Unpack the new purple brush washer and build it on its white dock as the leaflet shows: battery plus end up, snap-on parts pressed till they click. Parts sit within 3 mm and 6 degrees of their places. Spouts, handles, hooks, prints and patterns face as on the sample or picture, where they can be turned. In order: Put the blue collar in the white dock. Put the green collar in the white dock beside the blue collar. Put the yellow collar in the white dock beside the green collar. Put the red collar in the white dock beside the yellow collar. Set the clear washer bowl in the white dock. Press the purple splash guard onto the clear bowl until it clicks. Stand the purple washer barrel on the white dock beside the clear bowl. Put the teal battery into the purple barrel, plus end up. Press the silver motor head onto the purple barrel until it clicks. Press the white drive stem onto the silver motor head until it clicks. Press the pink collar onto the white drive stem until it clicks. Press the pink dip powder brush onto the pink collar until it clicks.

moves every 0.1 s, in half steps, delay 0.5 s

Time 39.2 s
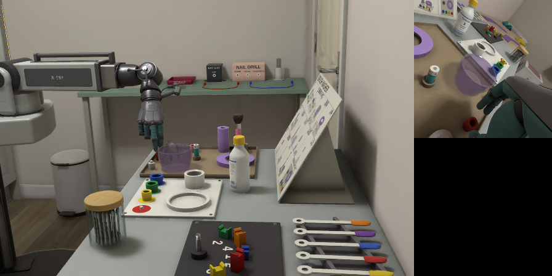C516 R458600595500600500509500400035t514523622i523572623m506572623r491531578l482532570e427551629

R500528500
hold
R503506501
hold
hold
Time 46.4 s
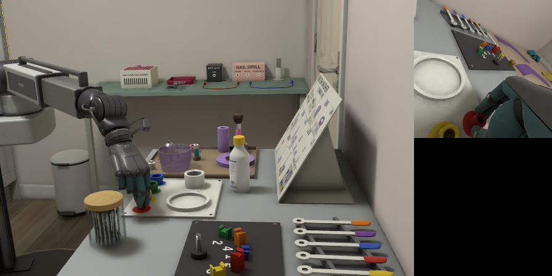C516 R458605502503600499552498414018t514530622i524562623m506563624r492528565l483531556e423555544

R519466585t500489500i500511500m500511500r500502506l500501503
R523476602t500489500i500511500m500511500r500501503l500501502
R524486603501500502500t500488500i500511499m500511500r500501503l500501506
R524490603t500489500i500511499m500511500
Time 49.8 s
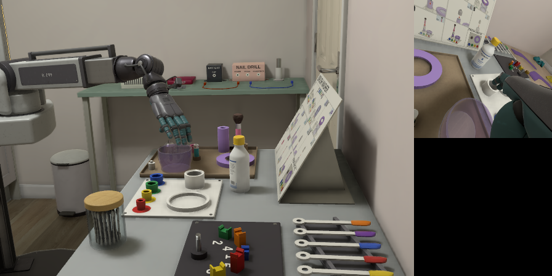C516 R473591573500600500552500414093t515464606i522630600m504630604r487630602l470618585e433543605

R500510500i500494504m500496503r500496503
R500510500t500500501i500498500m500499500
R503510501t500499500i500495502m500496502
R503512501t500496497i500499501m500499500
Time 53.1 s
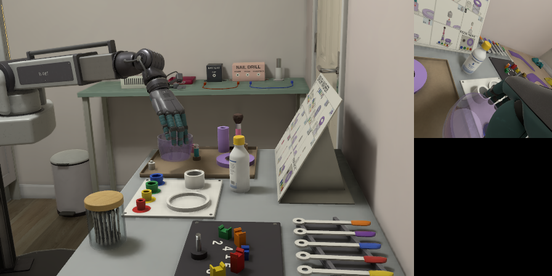C516 R475584559500600501552501414093t515491622i522600620m504598623r488595619l472594602e436537593

R522496395
R519502397
R517524408
R515546428
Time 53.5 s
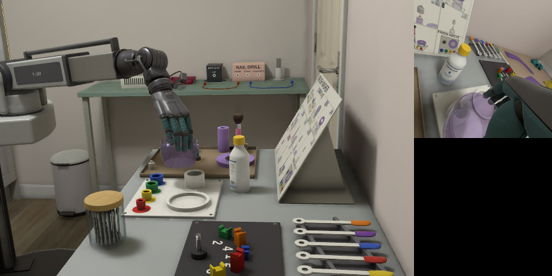C516 R480582536500600501552501415093t515491622i522600620m504598623r488595619l472594602e442535571

R511552457
R506540487t501520503
R502524499
hold
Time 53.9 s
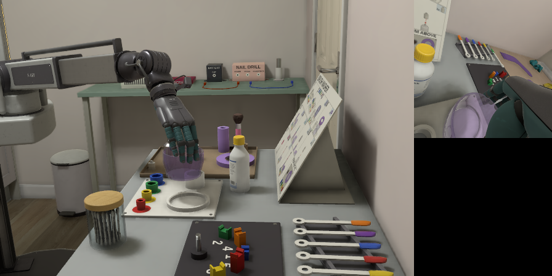C516 R484584514500600501552501415093t514491622i521600620m504598623r488595619l472594602e448536551

hold
hold
R500502504501500497500
R499508506502500496500
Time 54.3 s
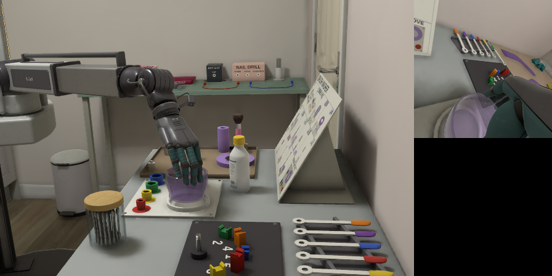C516 R486593508500600500552500414093t514491622i521600620m504598623r488595619l472594602e449544546

R500510504
R501510502
R501514502499500498500
R501514502
R501510502
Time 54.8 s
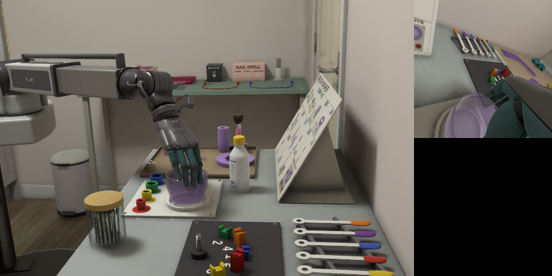C516 R485594508502600501552500414093t514491622i521600620m504598623r488595619l472594602e448545546

hold
hold
R501500502t501510502i500496501m500496500
R501496502t499500500i500499500m499500500
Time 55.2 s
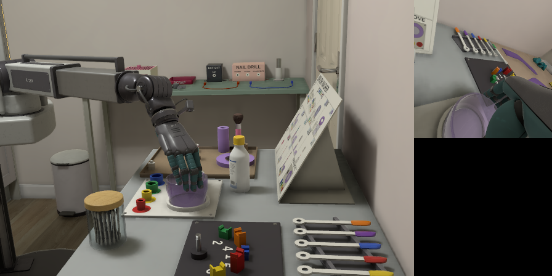C516 R485596508503600501552499414093t514491622i521600620m504598623r488595619l472594602e448548546

R501494502t500499500i500501500m500501500r500501500
R501494502l500501500
R501494502t500500499i500501499m501501500r500502500l500502499
R501490502t500500499m500502500r500502500
R501486502t500496497i500505498m500505500r500506500l500504498
R501482502t498493496i500508496m500510497r500511499l500506497
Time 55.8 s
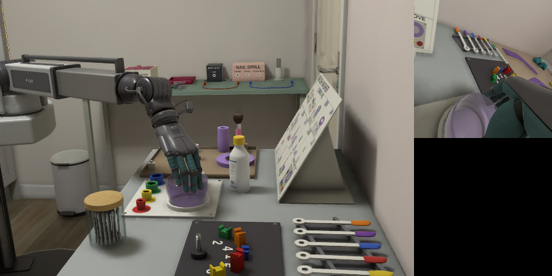C516 R485596508503600501552500414093t514489622i522601620m504599623r488595619l472594602e448547546

R501474502t498494497m500510497r500512497l500508495
R501470502t501498499r500510497
R501480502m500502499l500504497
Rt502501501l499504497
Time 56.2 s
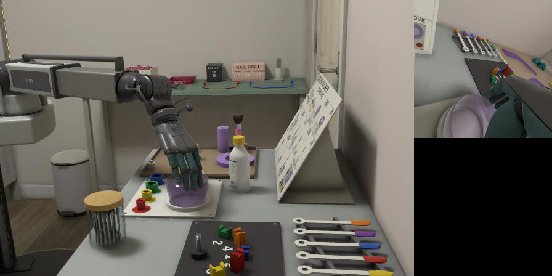C516 R485594508503600501552499414093t514489621i522602620m504601623r488597619l472596602e448546546

R503500501
hold
hold
Rt500501500i500499500r500498500
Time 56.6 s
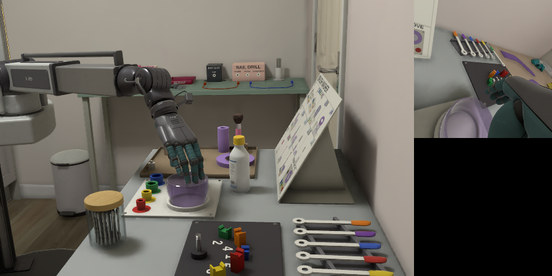C516 R485589508503600501552499414093t514483618i522610616m504611620r488610617l472604597e448541546

Rt500503501i501497502m501498501r500483504l500495503
Rt500505502i502495503m502496502r500451499l502470510
Rt500505503i502495503m502495503r502430476l506441499
Rr503441463l509436478
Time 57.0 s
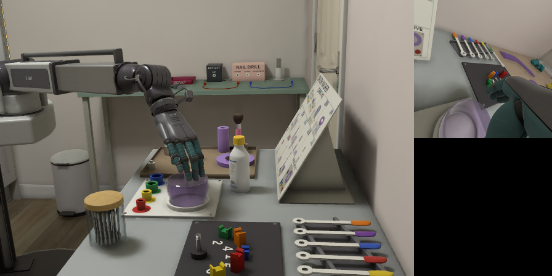C516 R485589508503600501552499414093t515484619i522610616m504611620r488612616l471607595e448541546

Rr503469467l508456469
Rl505482475
hold
R500496504t500502500i500498501m500498500r501498494l502499495
R498482518t500505500i500495502m500494500
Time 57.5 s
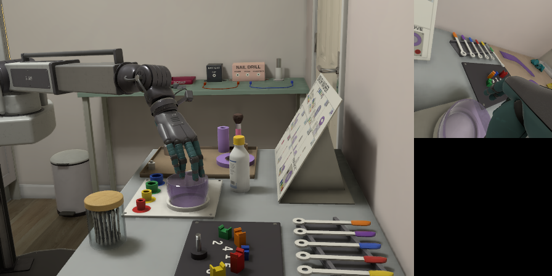C516 R485589508503600501552499414093t515488621i524605619m506607622r489551608l474563602e448541546

R495472539500498500500t500508500i500492502m500491500
R488482570501496502500t500510500i500491502m500489500
R485498598501496502500t500511500i500490502m500489500
R486514611500496500500t500511500i500493502m500489500
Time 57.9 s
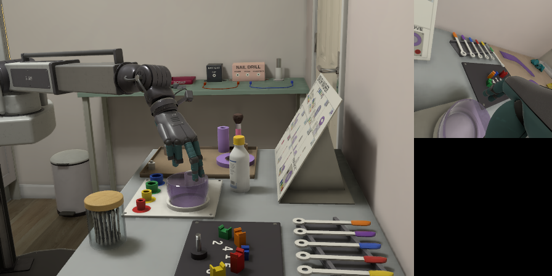C516 R485589508503600501552499414093t515490622i524604619m506605623r491533583l481533572e448541546

R492522613498494501500t500511500i500492501m500489500
R506524613499494503500t500509500i500491501m500489500
R525524608501494502500t500507500i500490500m500489500
R540526603501494502500t500505500i500490500m500495500
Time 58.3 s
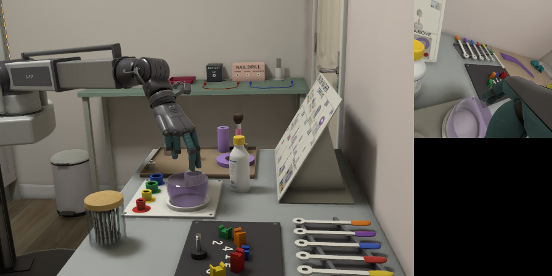C516 R483585519502600501553500415080t515499622i524594621m506595623r492531579l482533571e444538559

R551526600501494502500t500505500i500498500m500496500
R555524596501496502500t500505500i500497500
R558524596501496502500t500498500i500498500m500498500
R559524595501494502500t500503499i500493499m500495499r500499497l501499498
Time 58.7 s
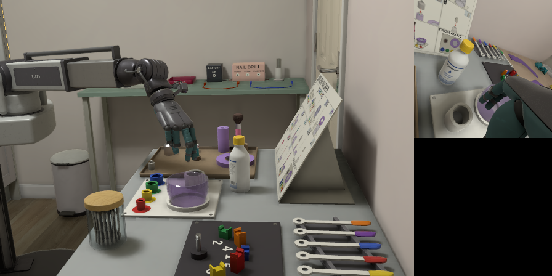C516 R483590543502600500556499417056t515512622i524584623m506581623r492531579l482533571e443543580

R558526593500494500500t500499500i500499500m501500500r500500499l500500501
R555524593500494500500t500503500m500501500l500500501
R552522588
R541518567503496501500
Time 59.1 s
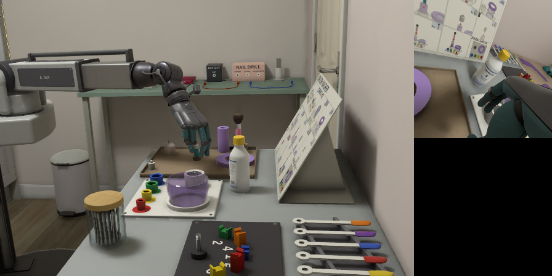C516 R493595564501600500559500419044t515518622i524578623m506576623r492531579l482533571e452547597

R528512544
R514506522500498500500
hold
hold
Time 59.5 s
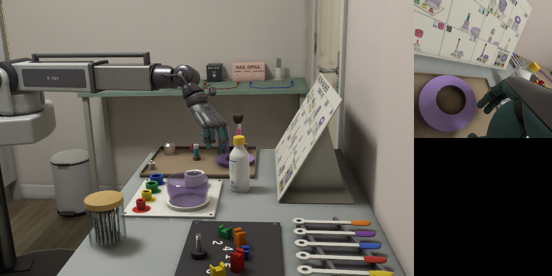C516 R505600584500600500562500422042t515518622i524575623m506575623r492531578l482532570e462551613

hold
hold
hold
R499500498
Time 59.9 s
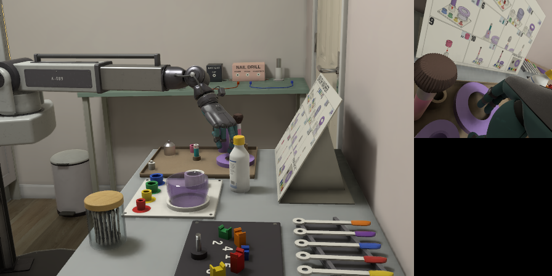C516 R510603593500600500564500423041t515519622i524576623m506575623r492532578l482532570e465553618

hold
hold
R502500499
hold
R500502500
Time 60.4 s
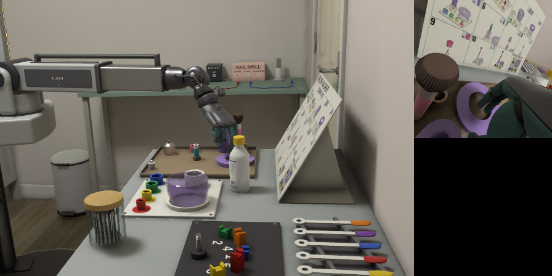C516 R510603592500600500564500423041t515519622i524576623m506575623r492532578l482532570e465553618

R501512502
R503522501
R503526501
R500524500
R500516500
hold
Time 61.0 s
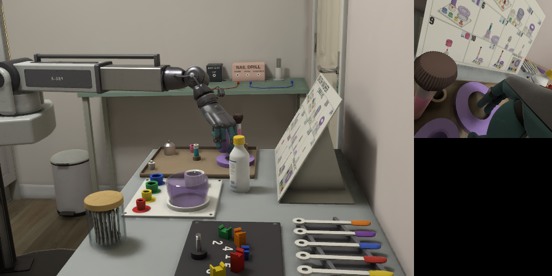C516 R510604592500600500564500423041t515519622i524576623m506575623r492532578l482532570e465554617

hold
hold
Rt500504500i500495500m500497500
Rt500507500i500492500m500494500
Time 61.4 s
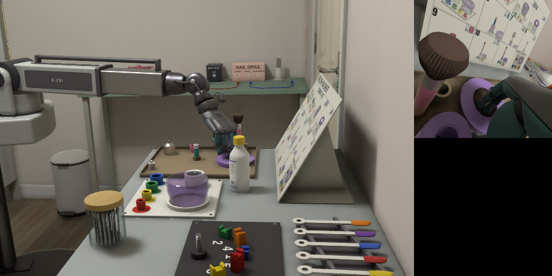C516 R510608592500600500564500423041t515519622i524576623m506575623r492532578l482532570e465558617

Rt500510500i500489500m500491500
Rt500511500i500491500m500489501
Rt500509499i500493499m500490500
Rt500503498m500499499
Rt501513495i499492498m500497497r500499497l501500498
Rt502522492i498489498m500493496r500499496l501499496
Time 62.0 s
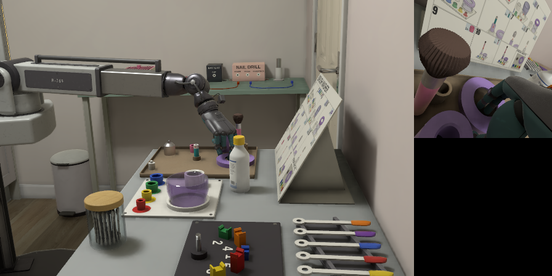C516 R510608592500600500564500423032t515524622i524570623m506571623r492532578l482532570e465558617

R500498500t503524491i498488497m500490496r500499496l502499496
R500494500i498486497r500499496l502499496
R494486494m499489496r500499496l502500496
R483476485r500499496l501499496
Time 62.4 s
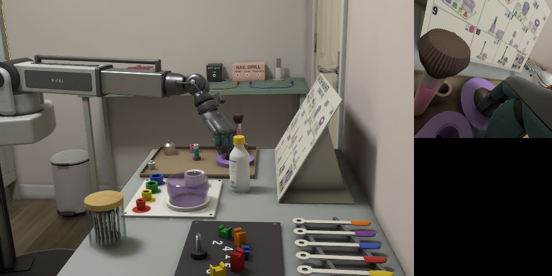C516 R510608592500600500564500423024t515526623i524565623m506566623r492531578l482532570e465558617

R464470471r500499496l501499496
R442468454m499490496r500499496l500499496
R428466440r500499496
R427468435r500499496
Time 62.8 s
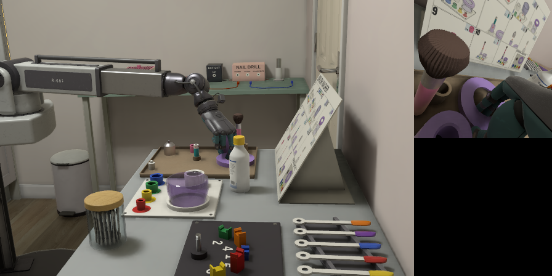C516 R510607592500600500564500423022t515529622i524565623m507566622r492530574l483531565e465556617

R434470428500500500500t504523491r500499496l500501499
R444470422
R459470415
R472470409r500500497l500501499
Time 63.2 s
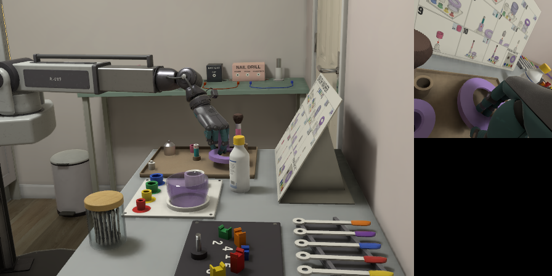C516 R500601584500600500564500423022t515528622i524564623m506565622r492529570l484530560e454551610

R481470405
R486470404
R487470403
R490470404
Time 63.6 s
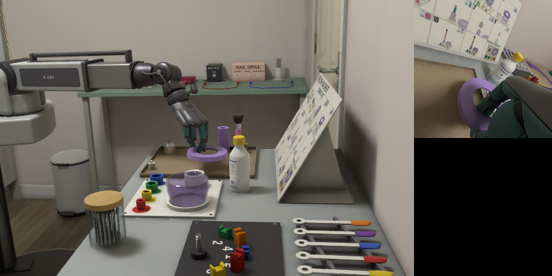C516 R487594568500600501564500423022t515528622i524564623m506565622r492528566l483531558e443545596

R490472404
R488474405
R489492409
R491518420
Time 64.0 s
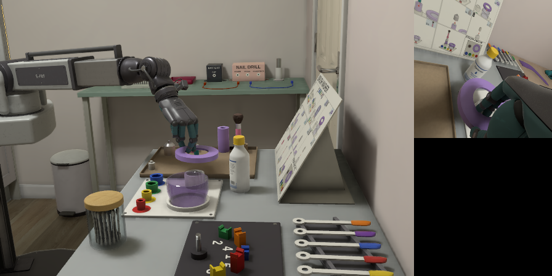C516 R482588548500600501564501423022t515528622i524564623m506565622r492528564l483531556e441539577

R493536445r500501498
R498540475
R500530493
hold
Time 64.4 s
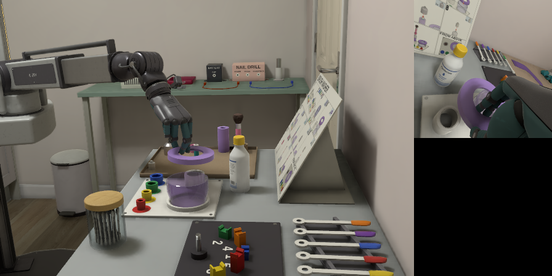C516 R480582527500600501564501423022t515528622i524564623m506565622r492528564l483531556e440535559

hold
hold
hold
hold
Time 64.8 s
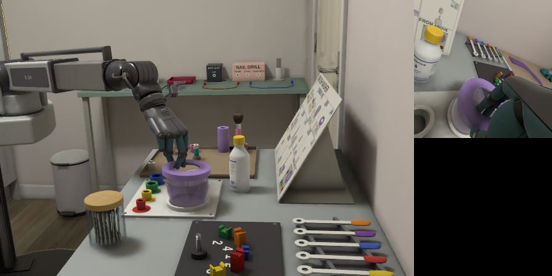C516 R479589516500600501564501423022t515528622i524564623m506565622r492529563l483531556e439542552

R502500503
hold
R502500503
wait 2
Rt505523492
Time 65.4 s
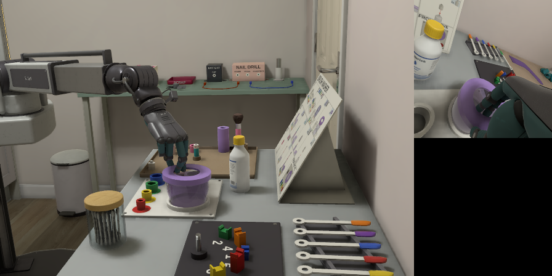C516 R478590516500600501564500423022t515528622i524564623m506565622r493529563l483531556e439542552

R499502503501500497500
R497506502501500494500
R498510501
R501510502501500497500
R501510502
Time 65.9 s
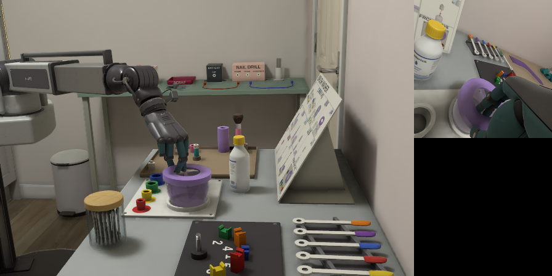C516 R479590517500600501564500423022t515528622i524564623m506565622r493529563l483531556e439542552

R501508502
R501504502
hold
Rt502524491m499492497
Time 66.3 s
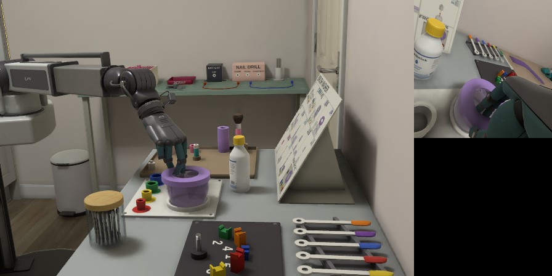C516 R478592517503600501564499423022t516528622i524564623m506564622r493529563l483531556e438544552

hold
Rt502519494i499491498m500494498
Rt501506498i500497499m500498499r499500500
R501498502t501500500i500501500m501500500r500500501
R501496502t501499500m500500499r501500500
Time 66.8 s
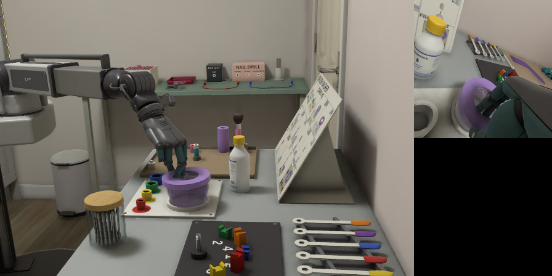C516 R478593517503600501564499423022t516527622i524564623m506564622r493529563l483531556e437545552

R501494502t500499500m500500499r500500499
R503492501t500499500i500501500m500501500r500500499
R503490501t500497500i500503500m500503500r499500500
R501486502t500494500i500509500m500508501r499500503l500500502
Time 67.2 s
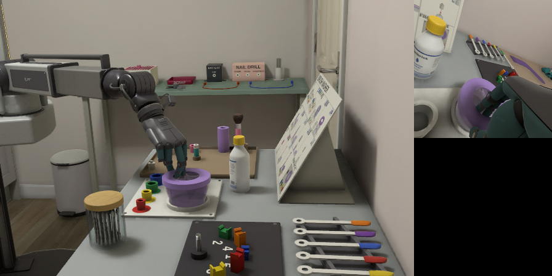C516 R478593517503600501564499423023t516527622i524565623m506565622r492529564l483531556e437545552

R501482502t499492500i500510500m500511501r499501506l500500508
R506480498t499491500i500511500m500512501l500500510
R510482493t499490500i500510500m500511500r499502509l500500506
R516490487499500503500t500490500i500510500m500511500l500500505
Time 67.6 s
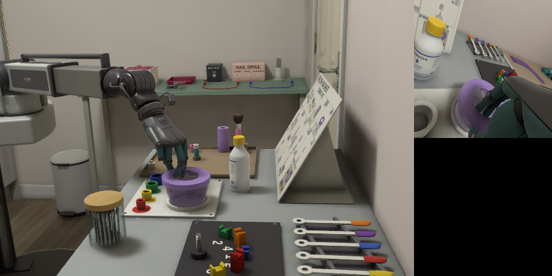C516 R478592517503600501564499423027t516525622i524567623m506567622r493529564l483531557e438544552

R517496482t500489500i500511500m500511500l500500505
R520498480499500503500i500508499r500501503
R520500480l500501502
R521504481498500501500l500501502
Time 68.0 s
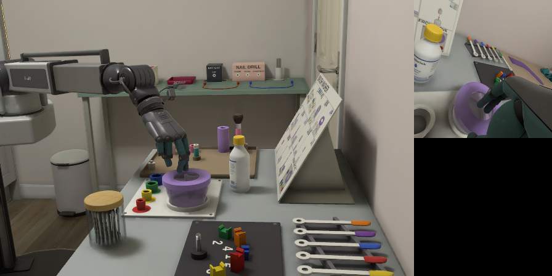C516 R479588516503600501564499423048t515516622i524578623m507579623r492530571l482531564e438541551

R518508484498500501500
R511514491l500501502
R505520497
R501522502
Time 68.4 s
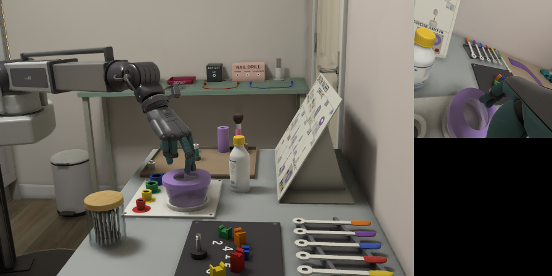C516 R482587512501600501564500423071t515505622i524590623m507591623r491531577l482531569e443540547

R501518502
R501522502
R501528502
R503528501
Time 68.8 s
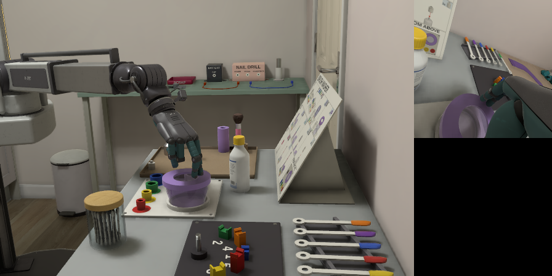C516 R485590509501600501564500423073t515504622i524591623m507591623r491531578l482532570e446542545

R503528501
hold
Rt500499500
R502524499t500497500i500502499m499500500
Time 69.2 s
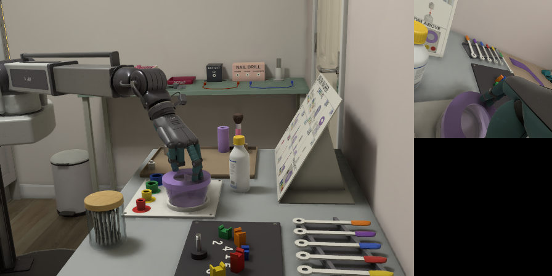C516 R485591509501600501564500423073t515504622i524591623m507592623r491531578l482532570e446544544

R500508500t500496501m499501501
R500492500t500496501
R500484500
R500480504m500501500
